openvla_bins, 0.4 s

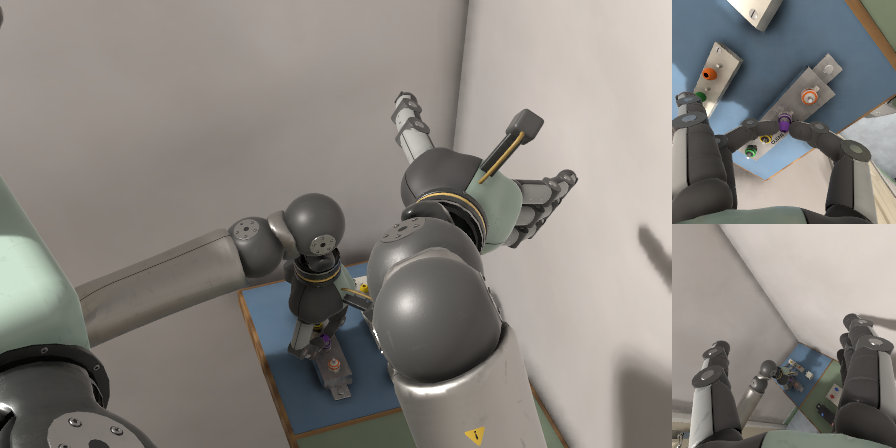R 122 -59 892, 27 -40 88, 83 55 0, 126, tips 0 -75 145, 23 74 147, 0 74 147, -23 74 147. L -16 161 1439, 5 69 72, -58 61 -54, 9, tips 0 14 129, 23 -95 136, 0 -12 130, -23 -97 134. Base. Camera 1902, 1 -74 -67

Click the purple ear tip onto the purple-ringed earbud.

128 128 128 128 128 128 255 128 128 128 128 128 128 128 128 128 128 128 128 129 128 127 128 128 128 12 128 128 128 128 129 129 128 128 128 128 129 129 128 128 128
